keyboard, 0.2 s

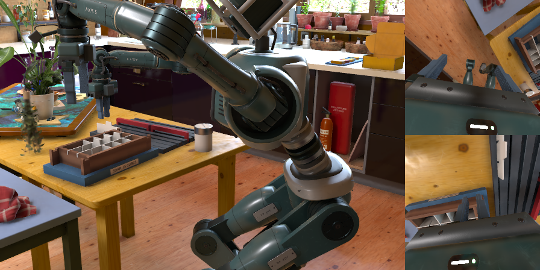R -359 434 1677, 0 100 0, 58 0 81, 18. L -294 234 1104, 0 100 0, 0 0 100, 110. Base. Camera 564, 0 29 96, 100 0 0

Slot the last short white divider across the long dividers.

R> a3 w45
